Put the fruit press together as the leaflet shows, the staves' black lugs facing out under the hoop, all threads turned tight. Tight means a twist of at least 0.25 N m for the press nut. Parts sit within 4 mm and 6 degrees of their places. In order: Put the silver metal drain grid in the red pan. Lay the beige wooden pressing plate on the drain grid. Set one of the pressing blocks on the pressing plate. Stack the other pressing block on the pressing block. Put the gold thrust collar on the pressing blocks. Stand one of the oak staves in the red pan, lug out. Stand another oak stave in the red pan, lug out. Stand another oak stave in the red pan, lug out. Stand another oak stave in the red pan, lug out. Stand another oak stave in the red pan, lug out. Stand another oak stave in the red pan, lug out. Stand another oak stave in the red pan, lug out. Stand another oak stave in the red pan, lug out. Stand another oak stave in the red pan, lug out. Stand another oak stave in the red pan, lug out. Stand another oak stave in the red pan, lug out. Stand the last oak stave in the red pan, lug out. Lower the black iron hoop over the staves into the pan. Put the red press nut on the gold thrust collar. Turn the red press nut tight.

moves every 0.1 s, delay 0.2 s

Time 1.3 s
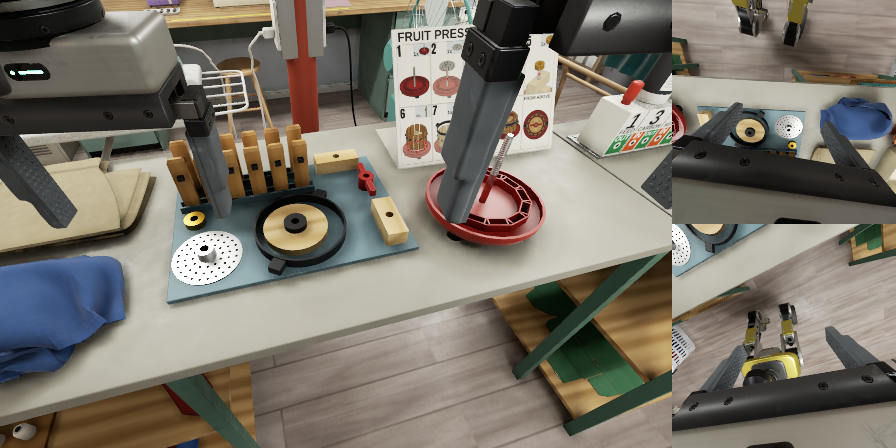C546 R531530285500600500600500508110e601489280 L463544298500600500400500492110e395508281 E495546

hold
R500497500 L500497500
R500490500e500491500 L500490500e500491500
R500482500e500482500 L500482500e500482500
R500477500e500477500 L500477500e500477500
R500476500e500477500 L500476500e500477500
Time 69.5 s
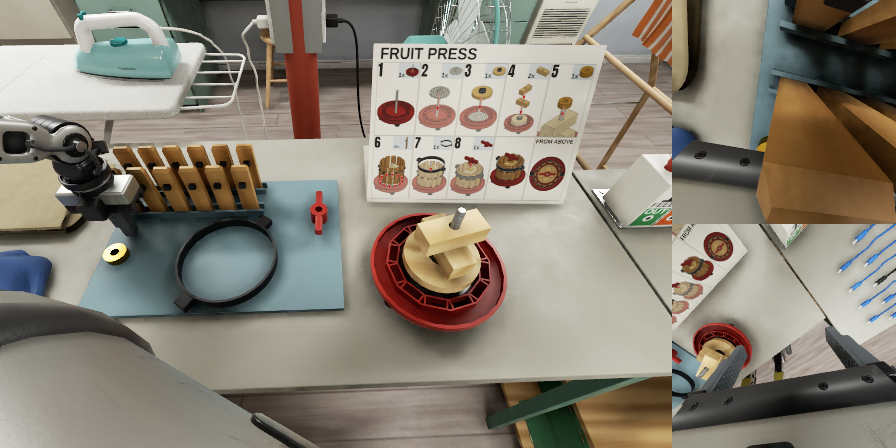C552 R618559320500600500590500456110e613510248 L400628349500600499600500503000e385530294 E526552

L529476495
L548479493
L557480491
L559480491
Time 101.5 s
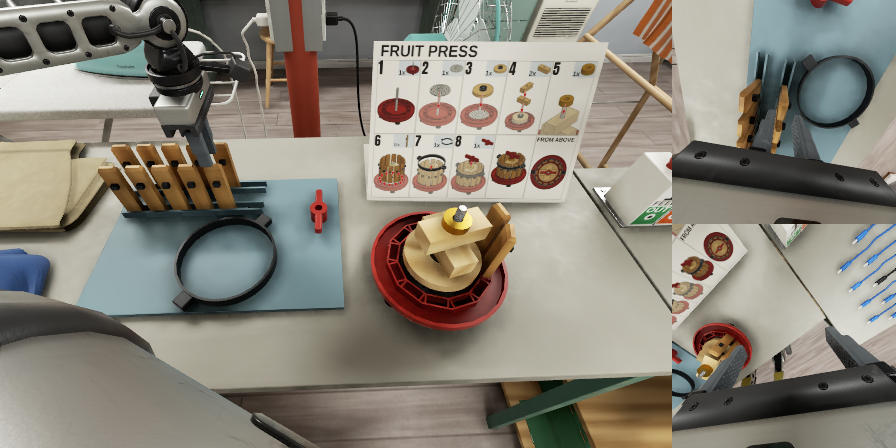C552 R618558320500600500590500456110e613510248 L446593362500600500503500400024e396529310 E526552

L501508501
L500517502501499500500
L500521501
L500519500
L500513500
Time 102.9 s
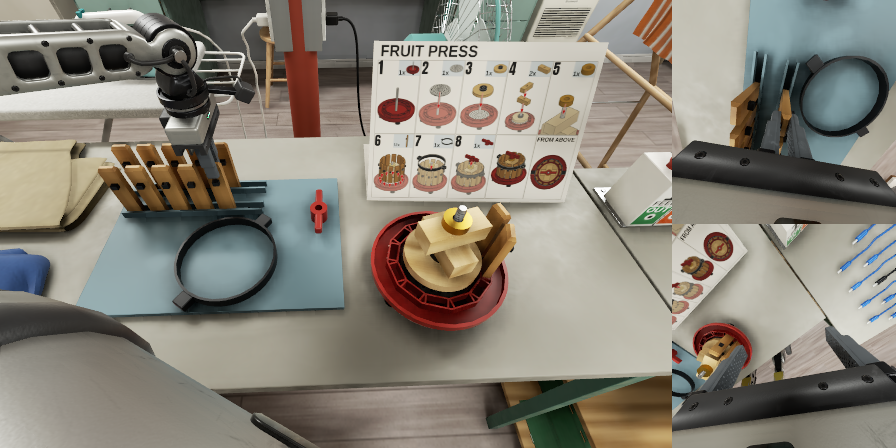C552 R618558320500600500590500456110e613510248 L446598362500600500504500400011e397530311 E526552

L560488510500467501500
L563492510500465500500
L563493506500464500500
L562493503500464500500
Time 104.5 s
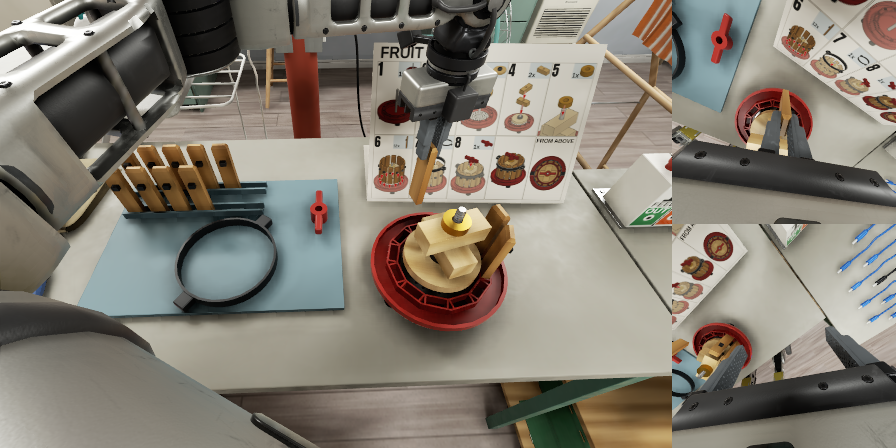C552 R618559320500600500590500456110e613510248 L542583348500600500590500543011e475527330 E526552

L527520482500481499500
L511524494
L501516500
L499506500500500500500
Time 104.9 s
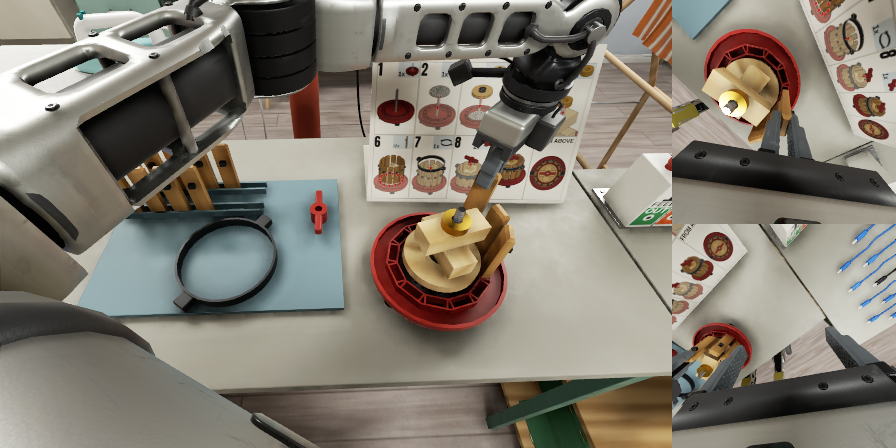C552 R618559320500600500590500456110e612510248 L557588339500600500569500572011e487531325 E526552

hold
L500500500
hold
hold
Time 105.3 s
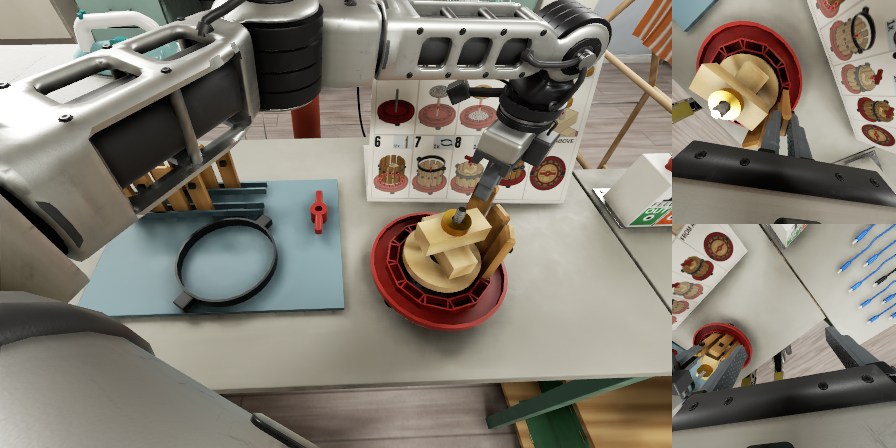C552 R618559320500600500590500456110e613510248 L557591338500600500569500572011e487531325 E526552

hold
L499502501
L498504501
L498506501
L499506500
L500506500
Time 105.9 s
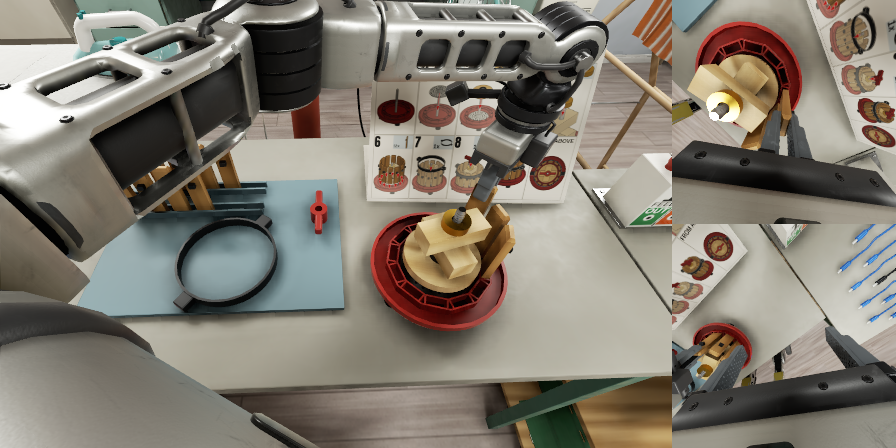C552 R618559320500600500590500456110e613510248 L557592339500600500569500572011e486532325 E526552

L500505500
L501505500
L501506500
L500506500
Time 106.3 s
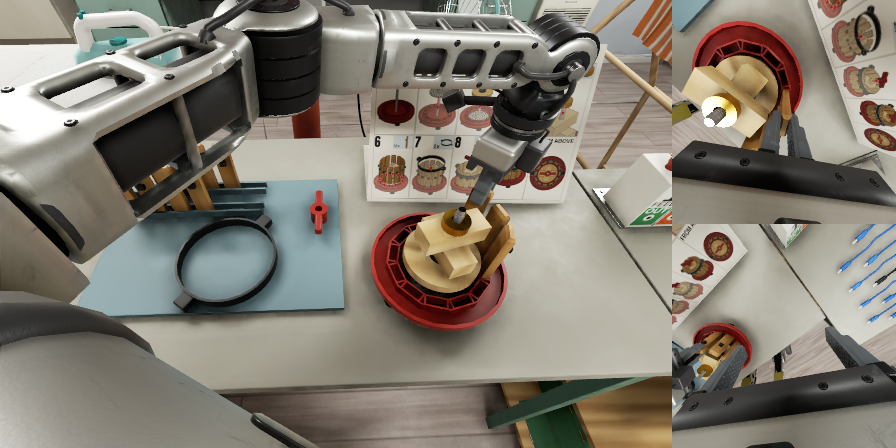C552 R618559320500600500590500456110e613510248 L557594339500600500569500572011e487533325 E526552

L500506500
hold
L500502500
hold
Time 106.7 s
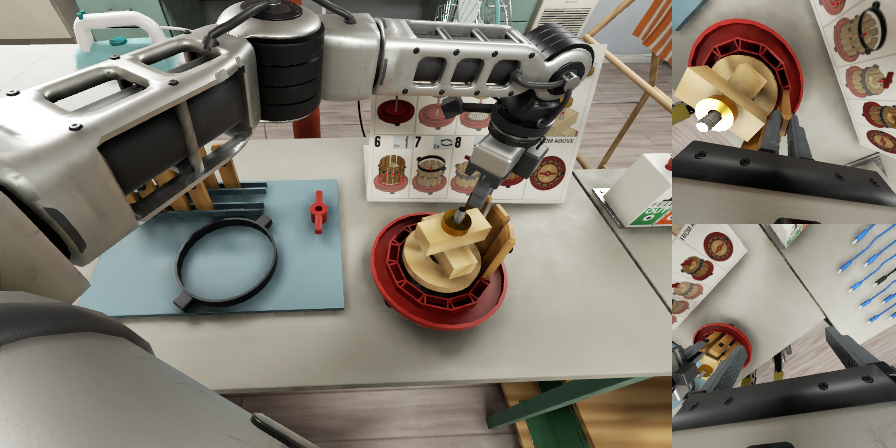C552 R619559320500600500590500456110e613510248 L557597339500600500569500572011e487535325 E526552

hold
L500502500500500500510
L500502500500500500506
hold
hold
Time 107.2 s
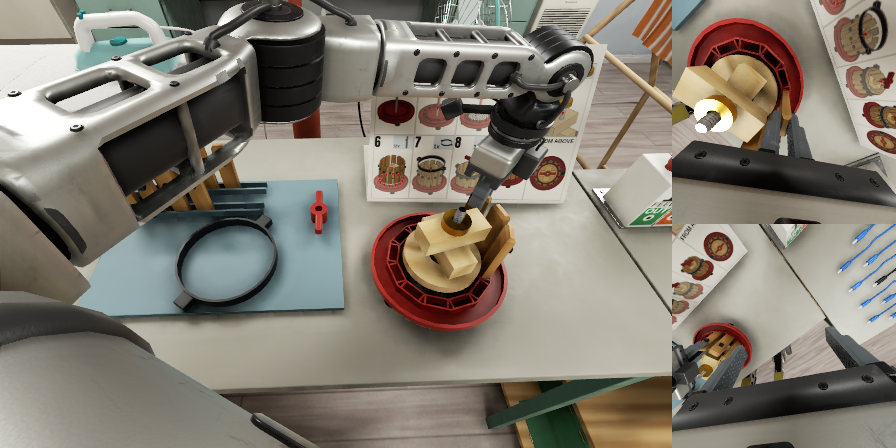C552 R618559320500600500590500456110e613510248 L557597339500600500569500572021e487535324 E526552

L499496500
L498485501
L493476503500504500500
L476477508500515500500
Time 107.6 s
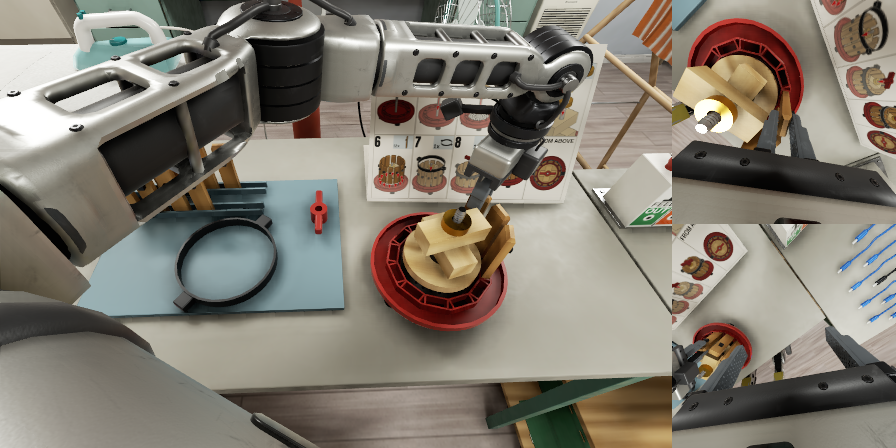C552 R618559320500600500590500456110e613510248 L557595339500600500569500572017e486533325 E526552

L459484513500525500500
L448493518500531500500
L445500519500533500507
L444503519500534500500
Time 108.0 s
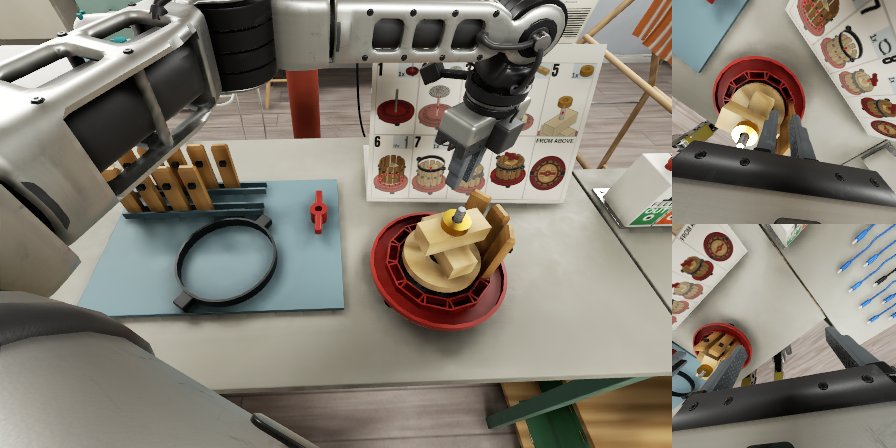C552 R618559320500600500590500456110e613510248 L542588344500600501589500546017e471529331 E526552

L444504518500534501500
L444504518500534501500
L444504519499534501500
L444504519499534501500
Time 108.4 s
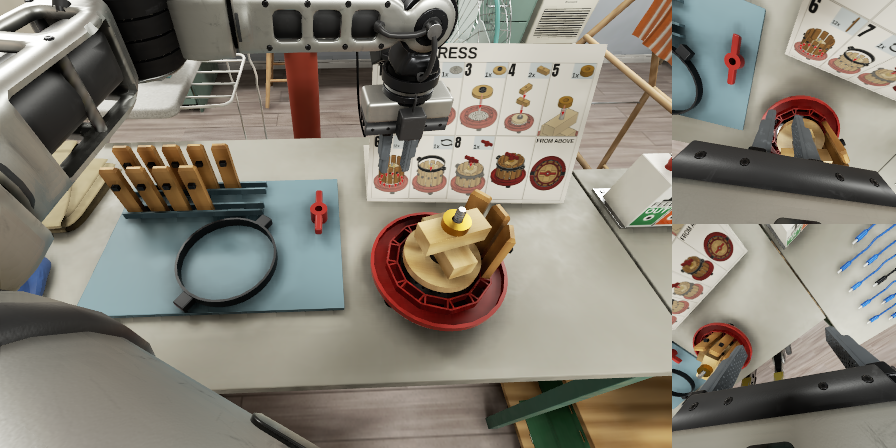C552 R618559320500600500590500456110e613510248 L518589352500600501600500498024e448530334 E526552

L444504518500534500500
L444503518500534500500e457497489
L444503519500535500500
L445503519500535500500
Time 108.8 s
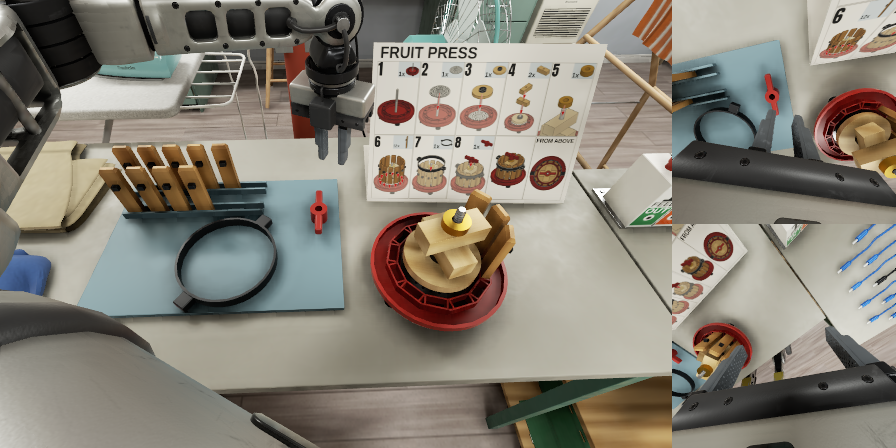C552 R619558320500600500590500456110e613510248 L493590360500600500587500450024e428529330 E526552

L444503519500534501500
L444503519500534501500
L445503519500534501500
L446504518500534500500
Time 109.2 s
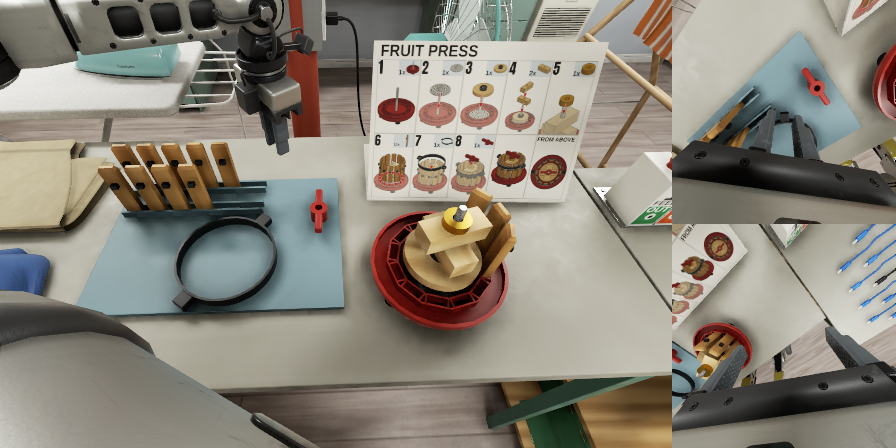C552 R618558320500600500590500456110e612509248 L469591369500600500552500414024e413529324 E526552

L450504516500531500500
L461503513500524500500
L475501509500516500500
L488500504500509501500
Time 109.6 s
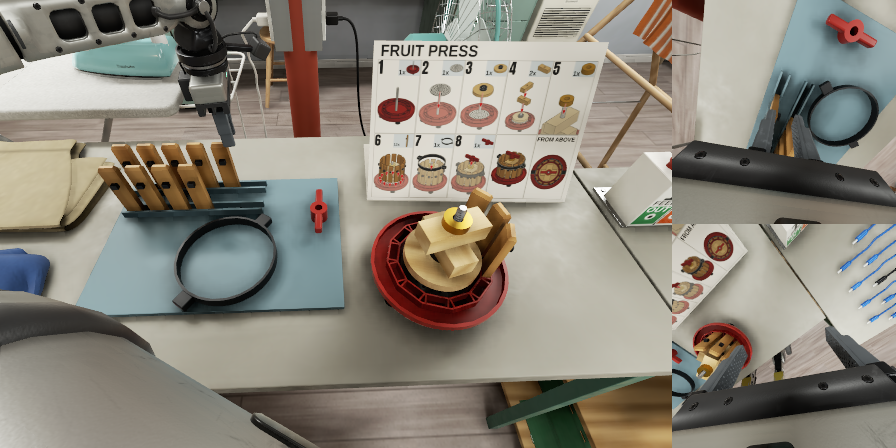C552 R619558320500600500590500456110e613510248 L449593376500600500511500401024e405530318 E526552

L496500501
hold
hold
hold
L500509501
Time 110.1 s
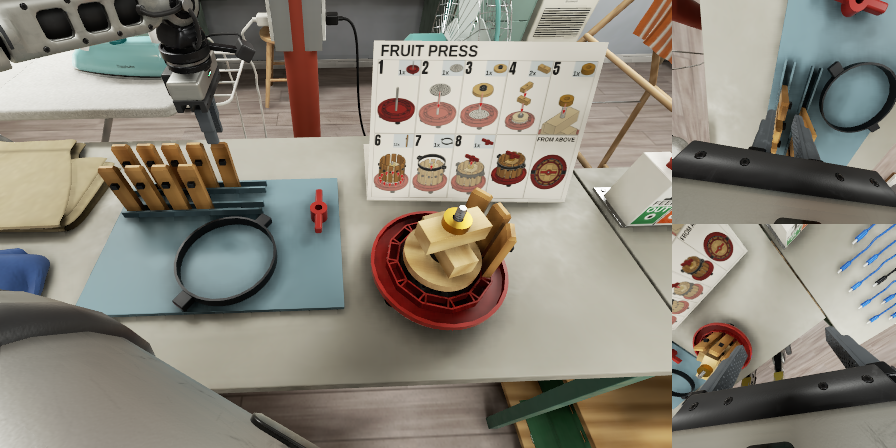C552 R618558320500600500590500456110e612510248 L445593377500600500503500400024e405530318 E526552

L500517502
L499521502e502502501
L500519501
L500513500
L500507499500499499476
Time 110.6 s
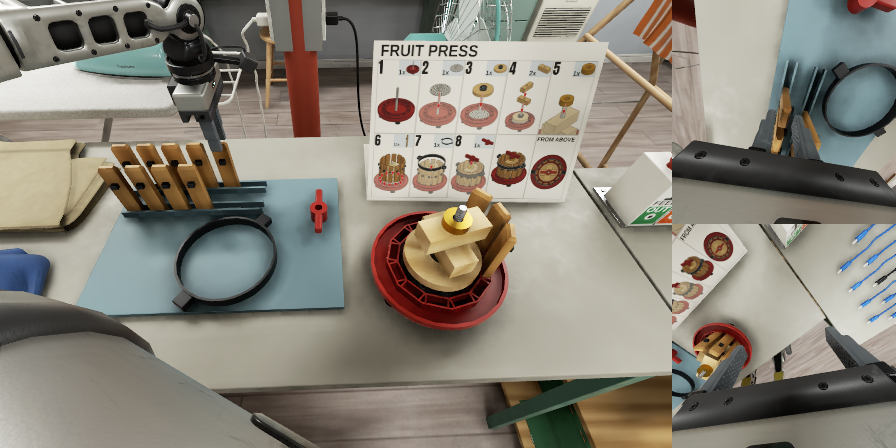C552 R618558320500600500590500456110e612510248 L445600377499600500503500400024e406531319 E526552

L500502500
hold
hold
L500498500
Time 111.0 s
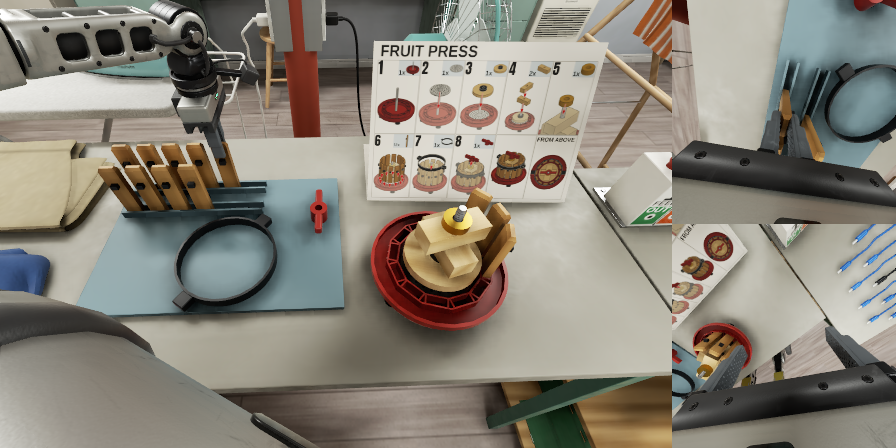C552 R618558320500600500590500456110e613510248 L445602377500600500504500400011e406532319 E526552

L500487500
L502472499
L508458493500499500500
L517452486500497500500
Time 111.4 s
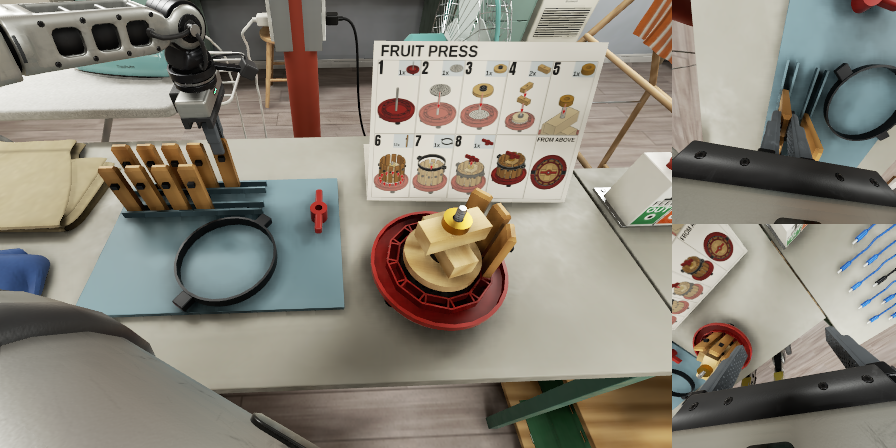C552 R619558320500600500590500456110e613510248 L446597377501600500504500400011e405531318 E526552

L530460475500493500500
L541472466500491501500
L547480462500490501500
L549483461499490500500e514491510
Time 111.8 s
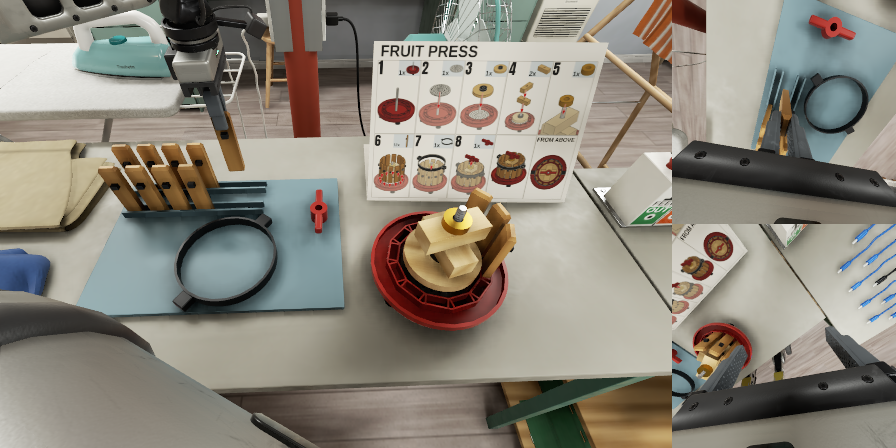C552 R619558320500600500590500456110e613510248 L457580367500600501513501401011e405527318 E526552

L549484461499489499500
L550484462499489499500
L551484464500489500500
L552484466500489500500
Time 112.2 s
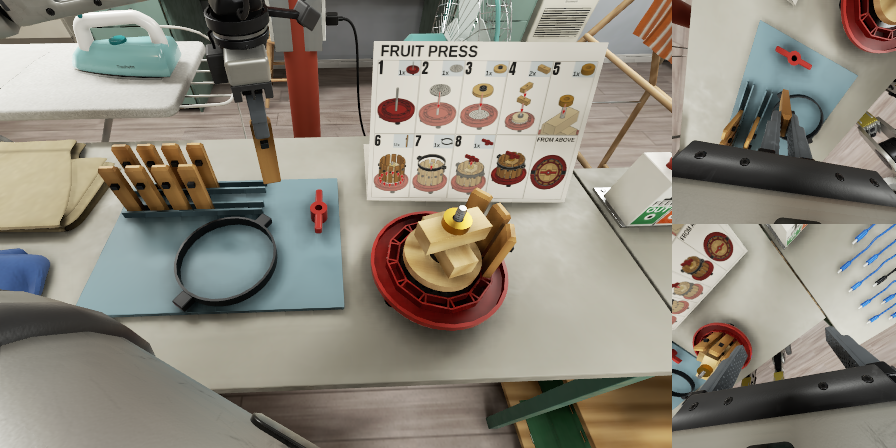C552 R618558320500600500590500456110e613510248 L478573351500600500528500404011e412523323 E526552

L554484467500489500500e542487518
L554484468499489499500e547486516
L555484470499489499500e550486513
L555484472500489499500e554486509
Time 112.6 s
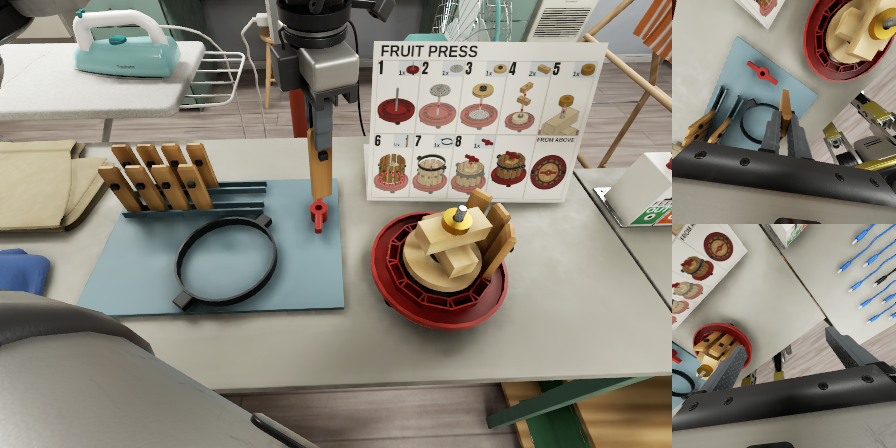C552 R618558320500600500590500456110e613510248 L501566336500600500543501410011e430518330 E526552

L556484474500489500500e557484504
L557484476500490500500
L558485477500490499500
L559489478500489499500
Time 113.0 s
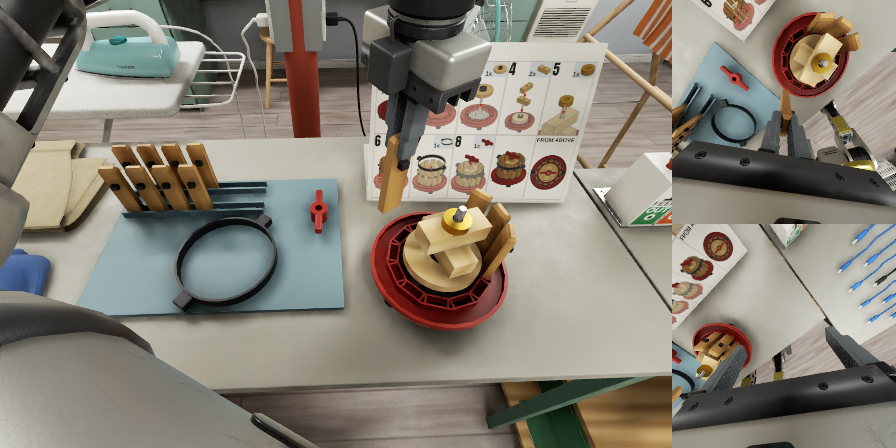C552 R618558320500600500590500456110e612510248 L525559325499600500557500418011e454512332 E526552

L559500479500489499500
L555514480500490500500
L543534485500493500500
L530550490501495499500
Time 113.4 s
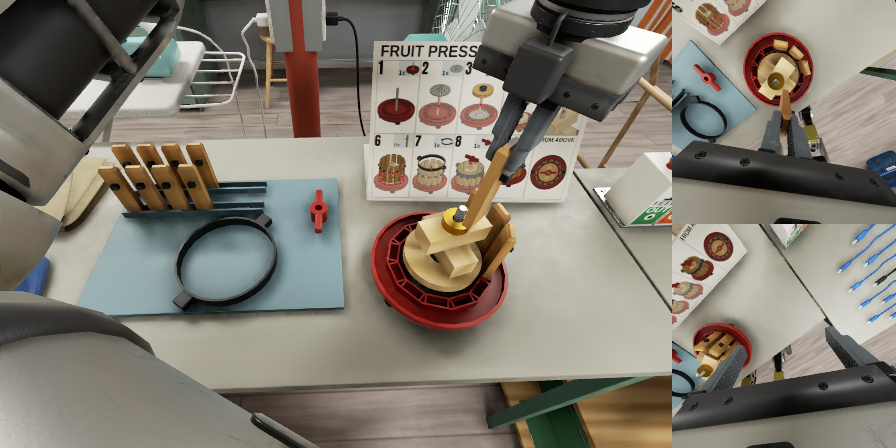C552 R618558320500600500590500456110e612510248 L550559315499600500569500427011e479510326 E526552

L516559495
L506559499500499499500
L501547501
L499532501
